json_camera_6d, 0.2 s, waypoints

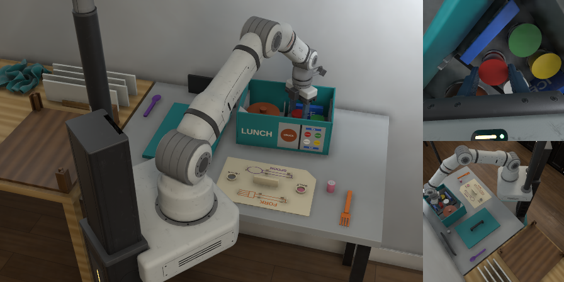R 311 -100 1926, 1 79 62, 60 49 -63, 48. Base. Camera 1177, -1 -79 -62
{"arm": {"position": [0.311, -0.100, 1.926], "rotation": [0.798, -0.380, 0.468, 0.602, 0.488, -0.632], "gripper": 0.048}, "base": [0.000, 0.000, 0.000]}

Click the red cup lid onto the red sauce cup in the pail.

{"arm": {"position": [0.312, -0.097, 1.929], "rotation": [0.798, -0.379, 0.468, 0.602, 0.488, -0.632], "gripper": 0.039}, "base": [0.000, 0.000, 0.000]}
